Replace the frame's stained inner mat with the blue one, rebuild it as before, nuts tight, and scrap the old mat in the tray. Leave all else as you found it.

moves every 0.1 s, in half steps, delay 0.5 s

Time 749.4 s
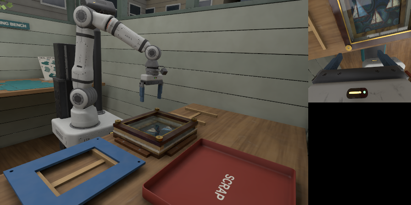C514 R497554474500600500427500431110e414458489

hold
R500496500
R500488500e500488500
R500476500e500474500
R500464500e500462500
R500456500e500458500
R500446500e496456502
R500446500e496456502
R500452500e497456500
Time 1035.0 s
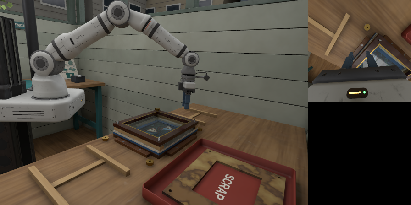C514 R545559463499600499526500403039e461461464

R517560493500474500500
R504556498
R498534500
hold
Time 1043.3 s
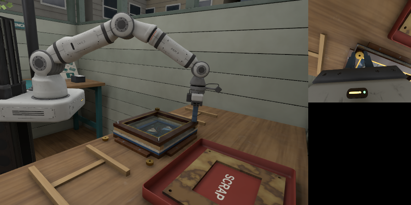C514 R549569446499600500460499408025e466470455

R500500498500614498500
R500500498500614498500
R500500498500614498500
R500500498500616498500
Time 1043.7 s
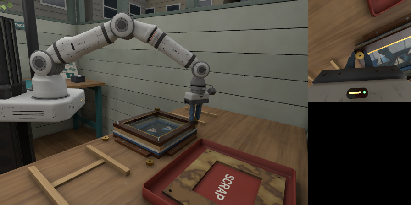C514 R549569446499600500409499458025e466470455

R500500498500616500500
R500500498500614500500
R500500498500606500500
R500500498500568500500
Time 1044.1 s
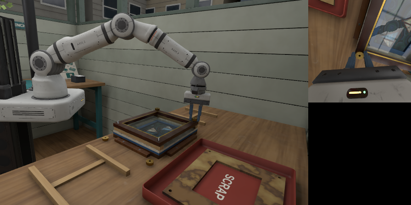C514 R549569446499600500412499548025e466470455

R498500500500526500500
hold
hold
R498500500500450500510
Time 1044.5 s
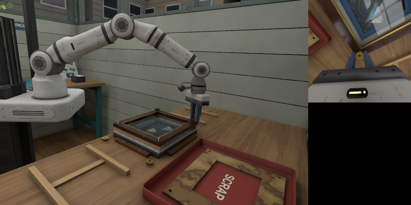C514 R550569446500600500466500594025e466470455

R498500500500400500506
R498500500500378500500
R500498500500376500500
R500498500500376500500
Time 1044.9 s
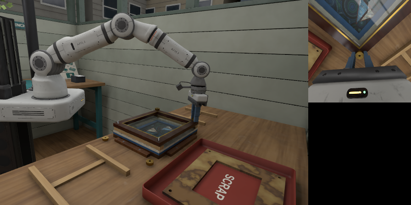C514 R550569446500600500486500599025e466470455

R500498500500376500500
R500500500500376500500
R500498500500376500500
R500498500500376500500
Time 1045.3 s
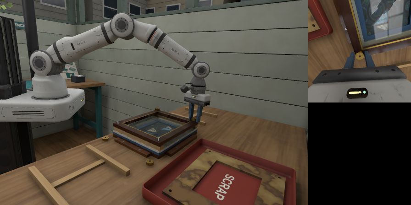C514 R549569446500600500427499568031e466470455

R500498500500376500500
R500500500500378500500
R500500500500378500500
R500500500500376500500
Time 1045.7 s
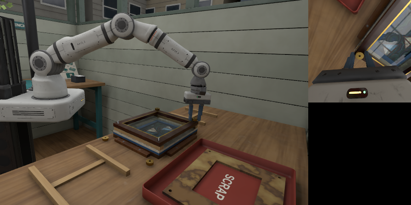C514 R549569446499600500403500474031e466470455

R498498500500376500500
R498498500500376500500
R500498500500376498500
R500500500500376498500
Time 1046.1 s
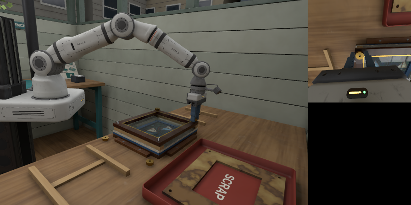C514 R550569446500600500449500414031e466470455

R500500500498376500500
R500498500498376500500
R500498500500376500500
R500498500500378500500
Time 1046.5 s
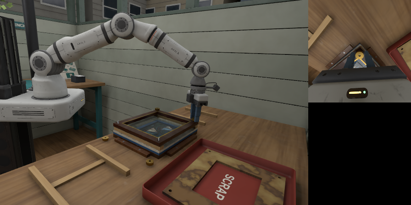C514 R549569446500600500536500407031e466470455

R500500500498378500500
R500500500498376500500
R500498500500392500489
R500498500500476500500
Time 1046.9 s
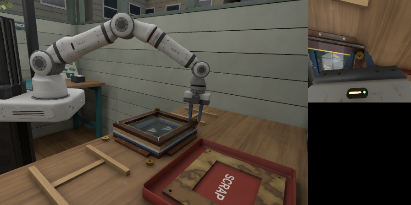C514 R549568446500600500598500481031e466470455

R498500500500566500500
R500500500500614500500
R500500502502624500500
R500500502500624498500
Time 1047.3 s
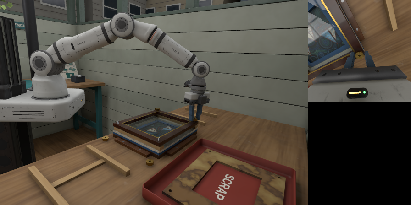C514 R550568446500600500583500555031e466470455

R500500502500624500500
R500500502502624500500
R502500500502624498500
R502500500500624498500
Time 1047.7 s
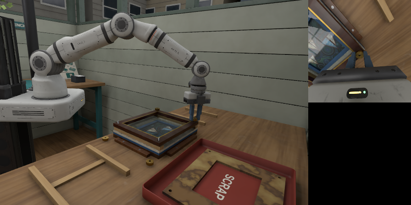C514 R549568446500600500600500502024e466470455

R502500500500624500500
R502500500502624500500
R502500500500624498500
R502500500500624498500
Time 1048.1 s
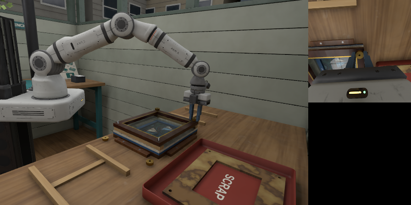C514 R549568446500600500564500423024e466470455

R502500498500624498500
R502500498500624500500
R502500498500622500500
R502500498500622498500
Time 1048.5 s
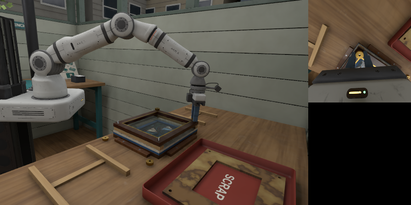C514 R549568446499600500491500400024e466470455

R502500498500624498500
R500500498500624498500
R500500498500624498500
R500500498500624500500
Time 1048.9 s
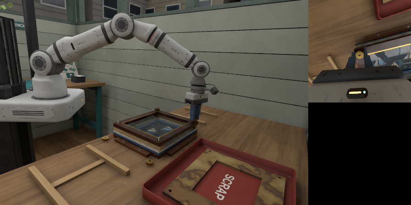C514 R549568446499600500417499445024e466470455

R500500498500624500500
R500500498500624500500
R498500498500616500500
R498500498500574500500
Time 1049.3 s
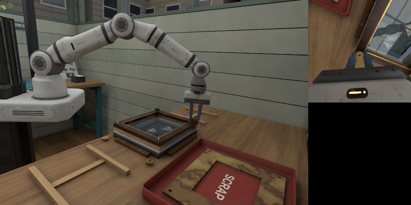C514 R549568446500600500409500541024e466470455

R498500500500528500500
hold
R498500500500500500500
hold
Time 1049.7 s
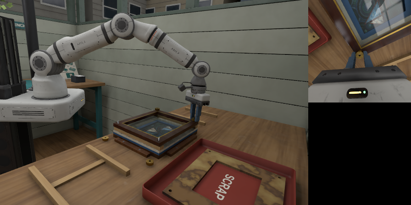C514 R550568446500600500464500593024e466470455

R498500500500492500510
R498500500500450500508
R498500500500404500500
R500498500500380500500
R500498500500376500500
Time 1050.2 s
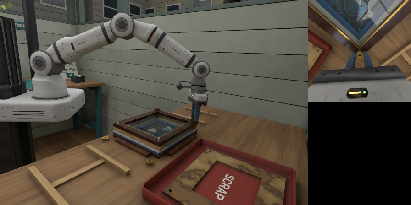C514 R550568446500600500486500599024e466470455

R500500500500376500500
R500500500500376500500
R500500500500376500500
R500500500500376500500
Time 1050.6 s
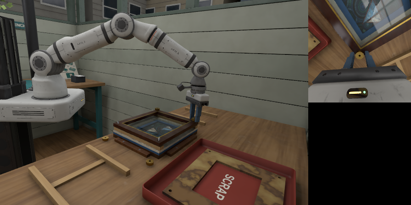C514 R549569446500600500444500583032e466470455

R500500500500378500500
R500498500500378500500
R498498500500376500500
R498498500500376500500
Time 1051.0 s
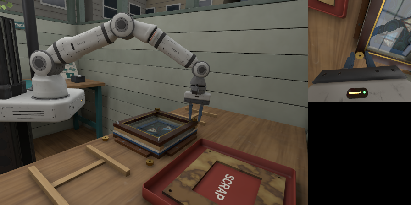C514 R550569446500600500400500507032e466470455

R500500500498376500500
R500500500498376500500
R500500500500376500500
R500498500500378500500
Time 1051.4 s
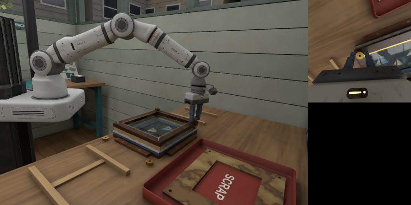C514 R550569446500600500432500427032e466470455

R500500500500378500500
R500500500500376500500
R500500500500376500500
R500498500500376500500
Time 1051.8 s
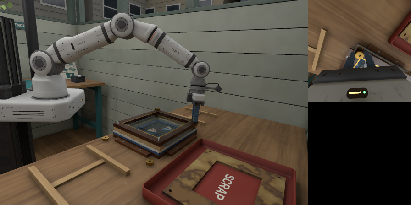C514 R549569446500600500515500401032e466470455

R498498500498376500500
R498500500498376500500
R500500500500376500500
R500500500500394500489
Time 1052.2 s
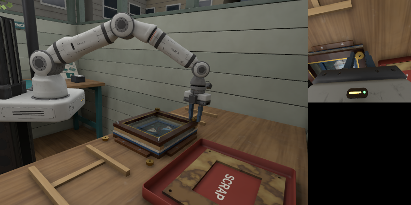C514 R550569446500600500586500449032e466470455

R500500500500476500500
R500498500500566500500
R500498500500614498500
R500498500500624498500
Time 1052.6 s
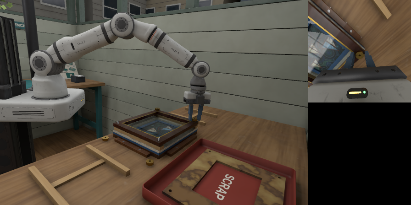C514 R549569446500600500593500536032e466470455

R500498500502624500494
R500498500502624500500
R500498500500624500500
R500498500500624500500
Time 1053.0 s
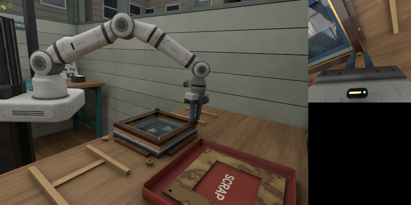C514 R549569446500600500589500545025e466470455

R502498500500624500500
R502498500500624500500
R502498500500622498500
R502498500500622498500
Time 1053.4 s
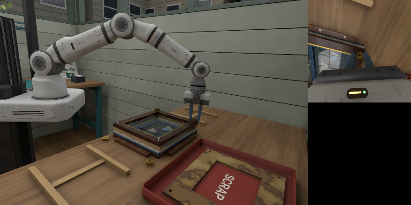C514 R549569446500600500591500458025e466470455

R502498500500624498500
R502498500500624498500
R502498498500624498500
R500498498500624498500
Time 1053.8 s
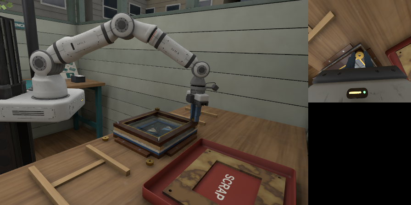C514 R549569446499600500524500403025e466470455

R500498498502624498500
R500498498502624498500
R500498498500624500500
R500498498500624500500
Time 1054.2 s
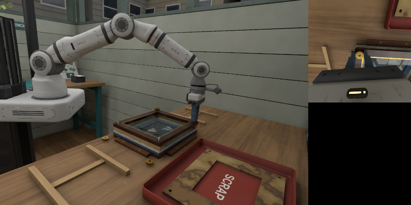C514 R549569446500600499431499427025e466470455

R500498498500624500500
R500498498500624500500
R500498498500624500500
R500498498500616500500
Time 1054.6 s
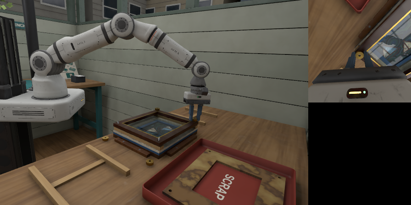C514 R549569446500600500400500497025e466470455

R500498500500574500500
R500498500500528500500
hold
hold
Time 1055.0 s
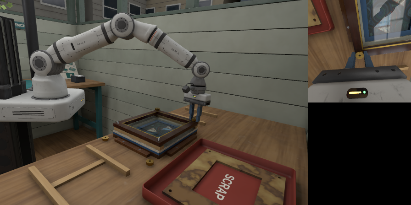C514 R549569446500600500436500577025e466470455

R500498500500450500510
R500498500500400500506
R498498500500378500500
R498500500500378500500
